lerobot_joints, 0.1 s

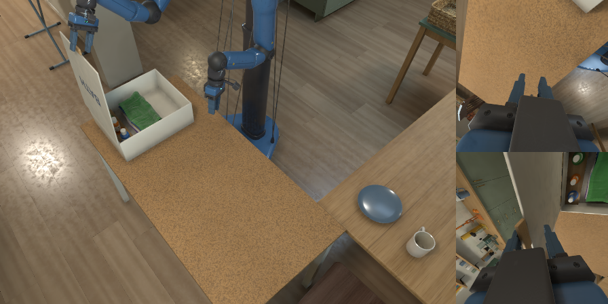R joints -9 49 90 4 -106 99, 726 -96 545, 53 16 -84, -85 0 -53, 49. L joints 8 -12 132 -5 -106 -75, 384 275 272, 23 12 -97, -87 -41 -26, 30. Torso joints 840. Base. Camera 990 1158 1408, -36 -47 -81, -78 63 -2
{"right_j1.pos": -9.1, "right_j2.pos": 49.4, "right_j3.pos": 89.8, "right_j4.pos": 4.2, "right_j5.pos": -106.1, "right_j6.pos": 99.0, "right_grip.pos": 52, "left_j1.pos": 7.6, "left_j2.pos": -12.1, "left_j3.pos": 132.1, "left_j4.pos": -4.9, "left_j5.pos": -105.6, "left_j6.pos": -74.5, "left_grip.pos": 32, "t1.pos": 839.8, "forward.pos": 0.0, "left.pos": 0.0, "turn_left.pos": 0.0}

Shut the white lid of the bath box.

{"right_j1.pos": -9.4, "right_j2.pos": 45.3, "right_j3.pos": 97.7, "right_j4.pos": 4.7, "right_j5.pos": -108.9, "right_j6.pos": 99.3, "right_grip.pos": 49, "left_j1.pos": 7.6, "left_j2.pos": -12.1, "left_j3.pos": 132.1, "left_j4.pos": -4.9, "left_j5.pos": -105.6, "left_j6.pos": -74.5, "left_grip.pos": 32, "t1.pos": 839.8, "forward.pos": 0.0, "left.pos": -0.1, "turn_left.pos": 0.0}
